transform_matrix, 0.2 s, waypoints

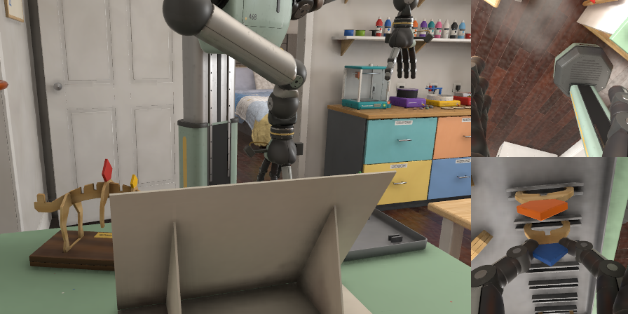R 382 -213 83, 0 0 -100, -87 49 1, 19, tips 0 -20 144, 23 92 138, 0 17 146, -23 94 136. L 424 350 371, 0 0 -100, 0 -100 0, 126, tips 0 76 145, 23 -74 147, 0 -74 147, -23 -74 147. Base. Camera 1003 -1040 439, -67 70 -25, 72 69 1
right matrix: -0.489 -0.872 -0.004 0.382 -0.872 0.489 0.005 -0.213 -0.002 0.006 -1.000 0.083; gripper: 0.019; thumb: 0.000 -0.020 0.144; index: 0.023 0.092 0.138; middle: 0.000 0.017 0.146; ring: -0.023 0.094 0.136
left matrix: 1.000 0.000 -0.002 0.424 0.000 -1.000 0.000 0.350 -0.002 0.000 -1.000 0.371; gripper: 0.126; thumb: 0.000 0.076 0.145; index: 0.023 -0.074 0.147; middle: 0.000 -0.074 0.147; ring: -0.023 -0.074 0.147
base: 0.000 0.000 0.000

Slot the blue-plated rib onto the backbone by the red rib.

right matrix: -0.489 -0.872 -0.003 0.383 -0.872 0.489 0.004 -0.214 -0.002 0.005 -1.000 0.108; gripper: 0.004; thumb: 0.000 -0.005 0.139; index: 0.023 0.086 0.142; middle: 0.000 -0.006 0.136; ring: -0.023 0.087 0.140
left matrix: 1.000 0.000 -0.001 0.424 0.000 -1.000 0.000 0.350 -0.001 0.000 -1.000 0.371
